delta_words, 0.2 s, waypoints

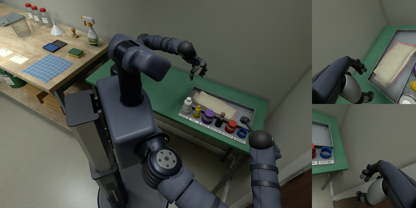R 457 719 351, 0 100 0, 96 0 29, 32, tips 15 23 124, 24 70 125, 7 71 125, -10 40 66, -22 39 60. L 247 660 786, 0 100 0, -84 0 -54, 53, tips 15 -13 124, 24 -80 125, 7 -81 125, -10 -40 66, -21 -39 59. Base. Camera 867, 3 75 66, 100 -3 0

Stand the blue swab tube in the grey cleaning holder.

R right 0 open 1t499501500i500500500m500500500r500500500l500500500 L left 36 up 7 away 39 ccw 2 open 1t500500500i500500500r499500500l500500500 B500500500
